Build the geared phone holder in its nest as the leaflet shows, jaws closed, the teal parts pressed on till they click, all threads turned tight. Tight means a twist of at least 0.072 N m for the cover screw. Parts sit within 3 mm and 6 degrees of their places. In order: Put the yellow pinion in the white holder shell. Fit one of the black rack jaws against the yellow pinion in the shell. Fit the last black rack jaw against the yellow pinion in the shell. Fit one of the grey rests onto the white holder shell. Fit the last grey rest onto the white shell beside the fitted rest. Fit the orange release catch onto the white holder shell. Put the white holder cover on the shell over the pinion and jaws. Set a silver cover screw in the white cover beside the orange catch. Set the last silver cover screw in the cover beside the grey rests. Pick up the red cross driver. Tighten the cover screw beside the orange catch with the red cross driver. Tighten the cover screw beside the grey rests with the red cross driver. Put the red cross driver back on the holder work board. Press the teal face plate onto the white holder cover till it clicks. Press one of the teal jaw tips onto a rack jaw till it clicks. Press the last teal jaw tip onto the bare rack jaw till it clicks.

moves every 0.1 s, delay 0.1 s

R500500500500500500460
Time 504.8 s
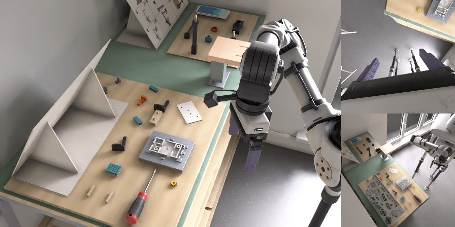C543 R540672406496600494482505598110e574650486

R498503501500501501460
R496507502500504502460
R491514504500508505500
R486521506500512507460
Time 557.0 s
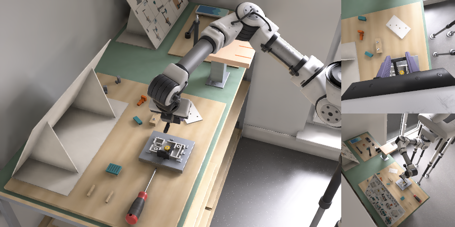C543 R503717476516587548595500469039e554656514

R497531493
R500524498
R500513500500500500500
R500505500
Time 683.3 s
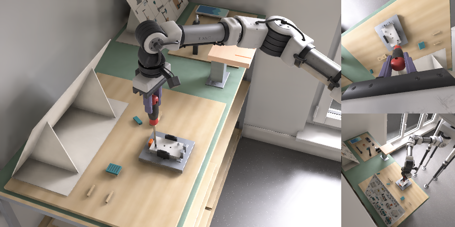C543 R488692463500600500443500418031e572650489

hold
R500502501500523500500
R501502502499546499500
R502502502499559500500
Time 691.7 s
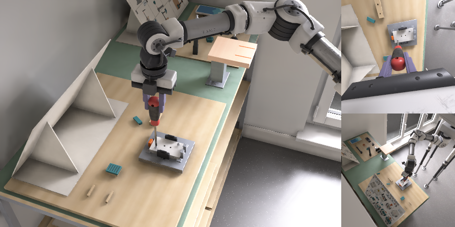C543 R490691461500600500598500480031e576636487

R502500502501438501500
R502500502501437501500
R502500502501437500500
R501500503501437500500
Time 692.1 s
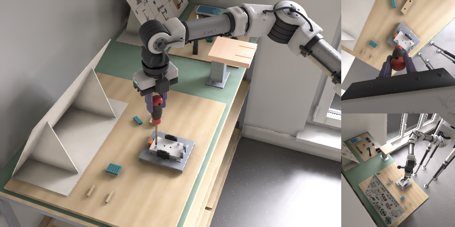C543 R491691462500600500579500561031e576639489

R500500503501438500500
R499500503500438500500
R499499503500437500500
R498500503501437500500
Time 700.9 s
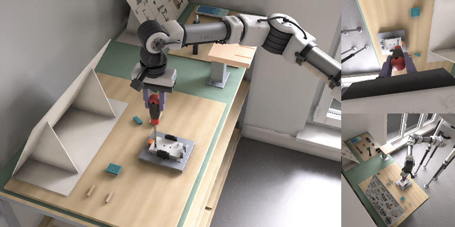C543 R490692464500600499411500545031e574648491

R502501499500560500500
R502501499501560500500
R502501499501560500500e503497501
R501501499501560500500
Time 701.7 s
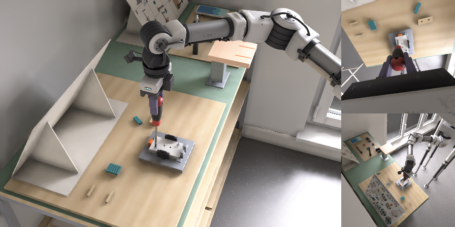C543 R491692462500600499544501590031e576645491

R499501499501561498500
R498501499501561498500
R499501499500560498500
R498501500500560498500
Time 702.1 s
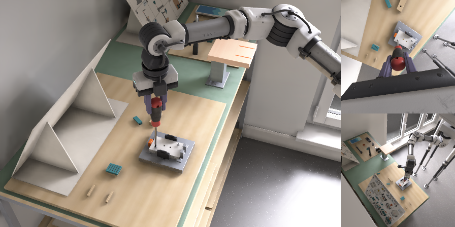C543 R490692461499600499598501517031e576640489

R499501500500556498500
R499498500501534498500
R501495500501506499500
R502495501501474499500
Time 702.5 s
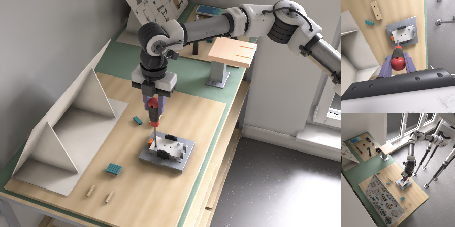C543 R489692461499600500591501458031e575638488

R504496501501452499500
R504499501501440499500
R504500502502438499500
R503500503502437499500
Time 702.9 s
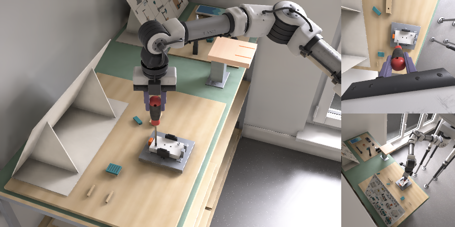C543 R490691461499600500598501522031e576640489

R502499504502437499500
R502500504502437500500
R501500504502438500500
R500500504502437500500
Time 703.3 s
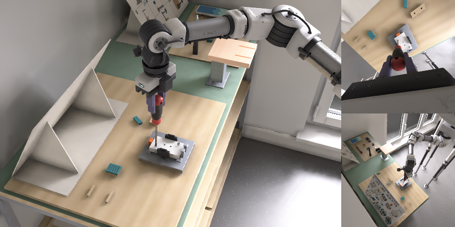C543 R491691462500600499556501583031e576643490

R499500504502437500500
R498500503502437500500
R498500503502438501500
R497499502502437501500
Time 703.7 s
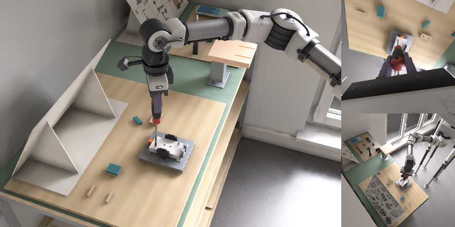C543 R491691463500600499462501593031e575646491

R497499502501437501500
R496499501501437501500
R497500500501438501500
R497500499501437501500
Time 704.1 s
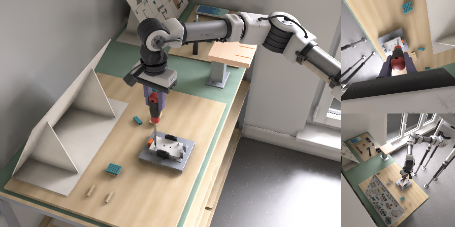C543 R489691464500600500409500541031e574648490

R497500498501437500500
R497500498501437500500
R498500497501437500500
R499500497500437500500
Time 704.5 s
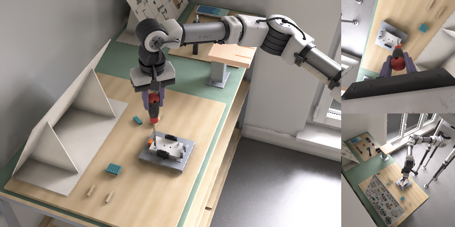C543 R488691463500600500410500457031e573649489

R500500497500441500500
R500501498501462500500
R500503499501486500500
R500504501500512500500e500505501
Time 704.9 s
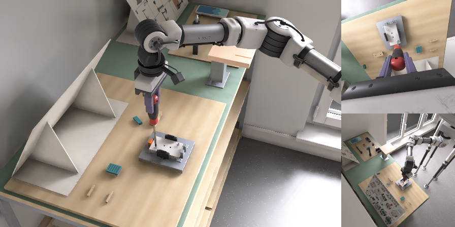C543 R488691462500600500465500406031e572651489

R500504502499526500500
R500503501499522499500
hold
hold
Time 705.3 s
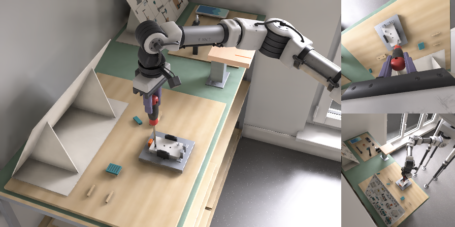C543 R488692463500600500444500417031e572652489

hold
R501502501499522500500
R501502502499545500500
R501502503499558500500
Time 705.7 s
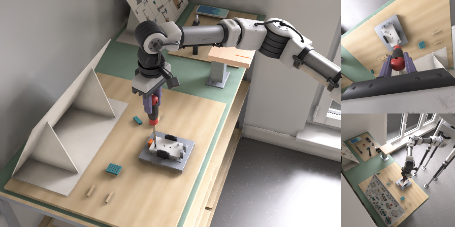C543 R488692463500600500429500430031e572651490

R501501503499559500500
R502501502500559500500
R503501501500559500500
R503501501500558500500
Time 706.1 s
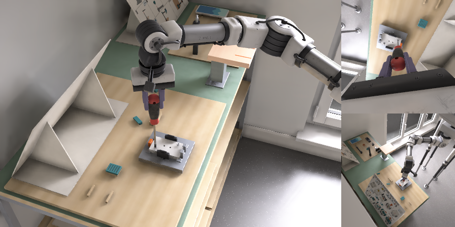C543 R489692464500600500400500503031e573650490

R502501501500558500500
R502501500500559500500e503498502
R502501499501559500500
R502501499501559500500
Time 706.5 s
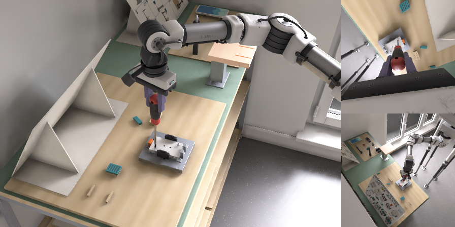C543 R490692463500600499434501575031e574649491

R502501499501555500500
R501501500501536500500
R500501501501515500500
hold
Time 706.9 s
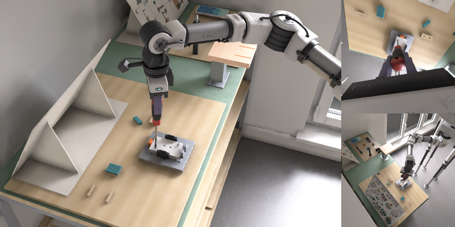C543 R491692463500600499489501599031e575647491

hold
R500501501502511500500
R500501500502523500500
R500501500501530500500
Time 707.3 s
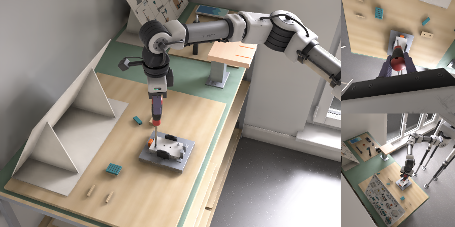C543 R491692463500600499495501600031e575647491

R500501500501530499500
R500501500501530499500
R500501499502530499500
R500501499502530499500
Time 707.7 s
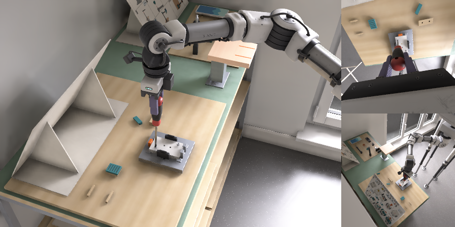C543 R491692462500600498536502593031e576646491

R500501499502530499500
R500501500501530499500
R500501500501530499500
R500501500501530499500
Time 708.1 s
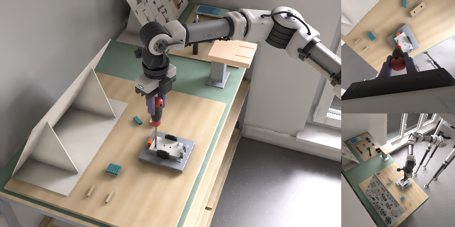C543 R490692461499600499574502567031e576643490

R500501499501530499500e497498497
R500501499501530498500
R499501499501530498500
R499501500501530498500
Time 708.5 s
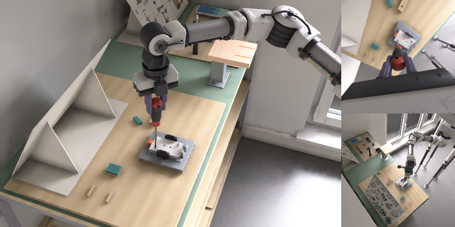C543 R490692461499600499595501531031e575643490

R500501500501528498500
R501501500501518499500
R501501501
R501501501501501498500
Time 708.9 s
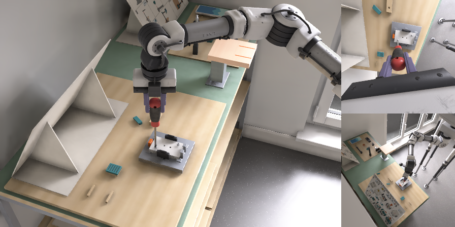C543 R490692461499600499600501501031e575641489

hold
hold
R501501501501508499500
R500501501500517498500
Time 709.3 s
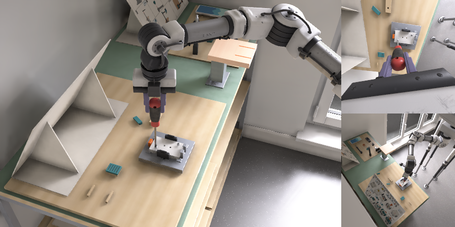C543 R490692461499600500600501499031e575641489

R500501500500522498500
R499501500501522498500
R500501500501522499500
R500501501500520499500
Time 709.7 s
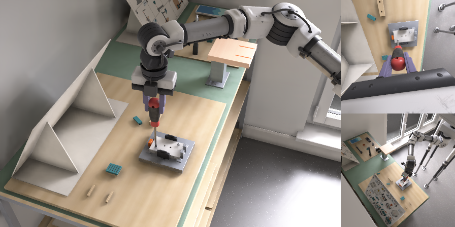C543 R489692461499600500595501470031e575640488

R500501500500513499500
R500501500
hold
hold
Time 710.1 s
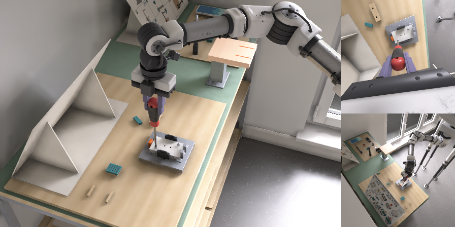C543 R489692461499600500589501455031e575639488

R499501500500507499500
R498500500500513499500
R498500499500511499500
hold
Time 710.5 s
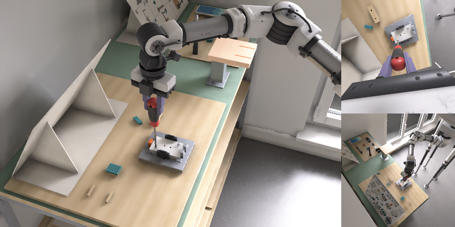C543 R489692461500600500584500446031e574639487

R500500500500497500500
R501500500500494500500
R501499500500495500500
hold
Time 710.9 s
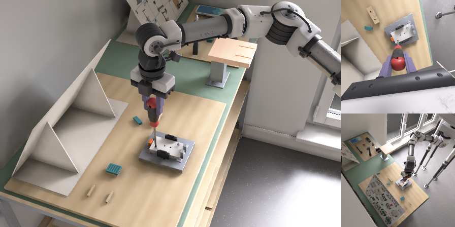C543 R489692461500600500585500448031e574639487

R500497500500499499500
R500495500
R500494500
R500495500500496500500
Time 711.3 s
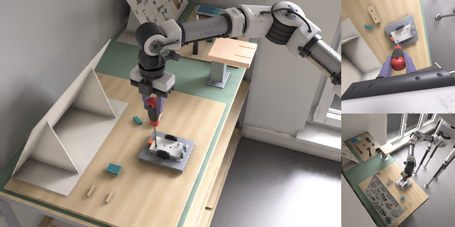C543 R489691461501600500586499450031e574638487

R502497500500475501500
R504499501501453501500
R505500502501439500500
R504500501501436500500
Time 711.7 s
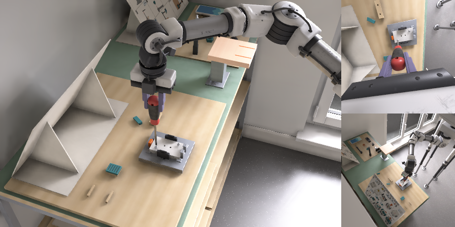C543 R490690461500600500599500490031e575640488

R503500502500436500500
R502500502500436500500
R501500504501436500500
R501500504501436501500
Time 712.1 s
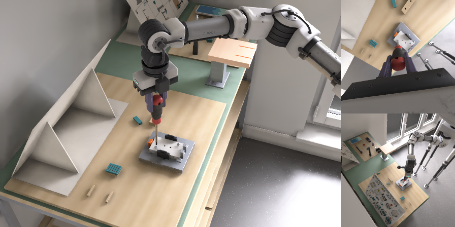C543 R491690462500600500578500562031e575642490

R500500504501436501500
R500500503501436500500
R499499502501435500500e497510501
R498499502501435500500
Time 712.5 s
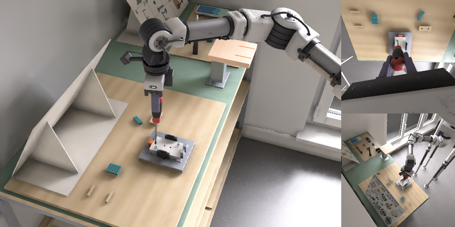C543 R491690463500600501490499599031e575646491

R497500502500436500500
R497500502501436500500
R497500501501436500500
R497500500501436500500
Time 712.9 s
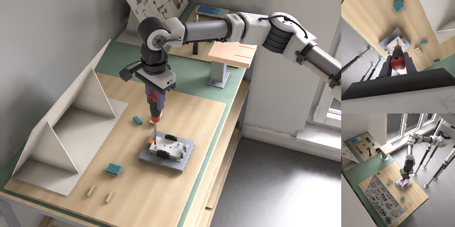C543 R490690464500600500423500564031e574648490

R496500500500436500500
R496500499500435500500
R497499498501435500500
R498499497501436501500
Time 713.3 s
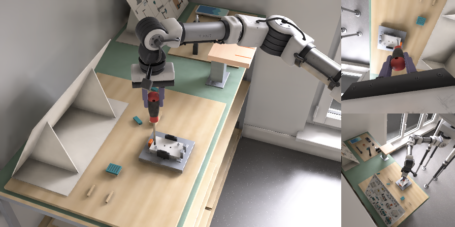C543 R488690464500600500405500469031e572650489

R499500497501436500500
R499501497501440500500
R499503498500460500500
R500505499500485500500
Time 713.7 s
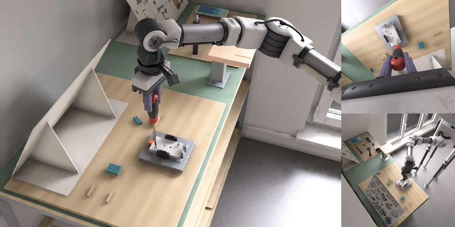C543 R488690463500600500460500408031e571651489

R500506501500511500500
R500505501500526500500
R500503501500522500500
hold
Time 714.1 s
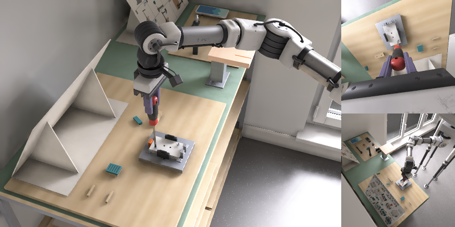C543 R488692463500600500446500416031e572652489

hold
hold
R501502501499512500500
R501502501499523500500
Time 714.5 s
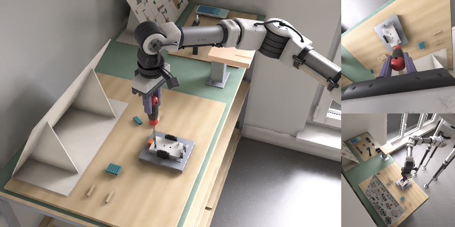C543 R488692463500600500443500418031e572652489

R501502502499530500500e501504502
R501502501500530500500
R501502501500531500500
R501502501500530500500
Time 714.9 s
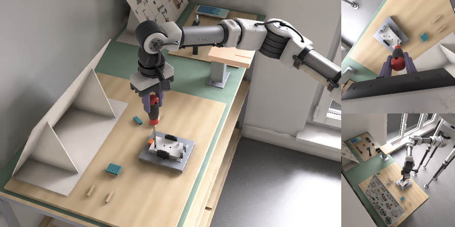C543 R488692463500600500418500443031e572652490

R501502502499530500500
R501502502500530500500
R501502501500531500500
R501502501500531500500
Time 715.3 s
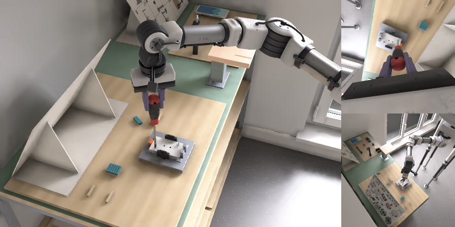C543 R489692464500600499402500481031e573652490

R501502501500531500500
R501502501500530500500
R501502501501530500500
R501502501501531500500
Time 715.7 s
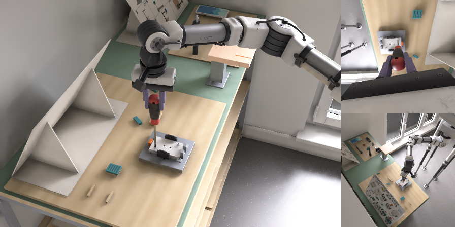C543 R489692464500600499404501527031e573651491

R501502501501531500500
R501502501501529500500
R501501501501519501500
hold
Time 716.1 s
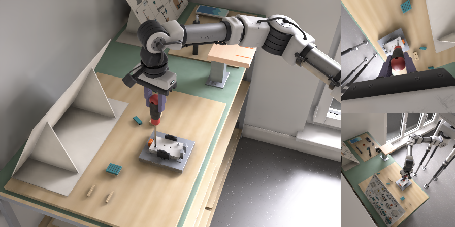C543 R490692464500600499422501563031e574650491

hold
R499501501501500500500
hold
hold
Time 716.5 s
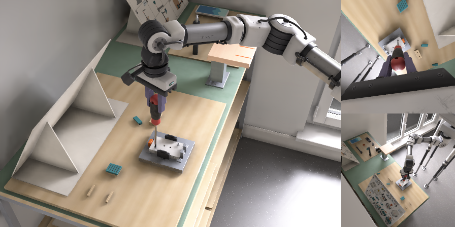C543 R490692464500600499424501565031e574650491

R500501501501512500500
R501501501501524500500
R501501500501530500500
R501501500501530500500
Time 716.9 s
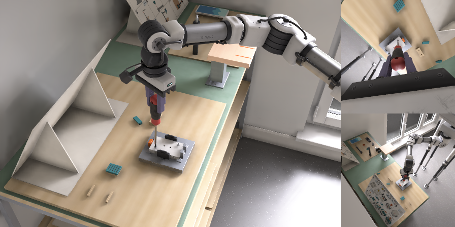C543 R490692463500600499439501579031e575649491

R501501500501530500500
R501501500501530500500
R501501500501530500500
R501501500501530500500
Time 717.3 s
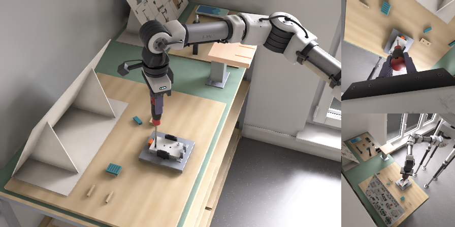C543 R491692463500600499476501597031e575648491

R500501499502530500500e499500499
R500501499502530499500
R500501499502530499500
R500501500501530499500
